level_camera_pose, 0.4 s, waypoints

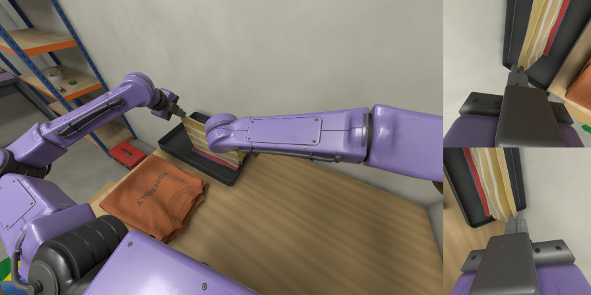R 34 363 393, 14 67 73, 35 -72 60, 5. L -166 359 513, 33 77 55, -40 64 -66, 2. Base. Head 22 48. Camera 1445, 0 74 67, 100 0 0
R508591348514567573535428560005 L458590378533577555460564434002 B500500500 E500500

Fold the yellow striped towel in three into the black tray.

R508591348514567573535428560000 L458590378533577555460564434005
